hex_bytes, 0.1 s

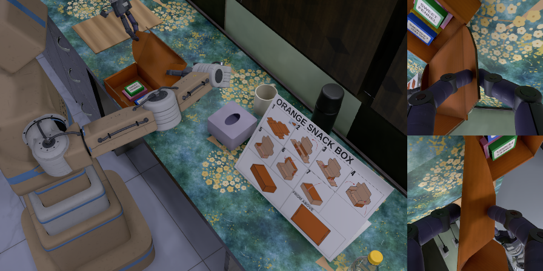R -98 1060 1064, -63 52 58, -77 -52 -38, 29, tips 0 -24 145, 0 22 145. L -251 1048 1245, 42 81 -42, 15 40 91, 0, tips 0 6 145, 0 -9 145. Base. Camera 2006, 0 80 60, 100 0 0

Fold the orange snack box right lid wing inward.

800800800800800800C5E8008008008008008007FD7B17FC77C800784FFF800800800800800800800800800
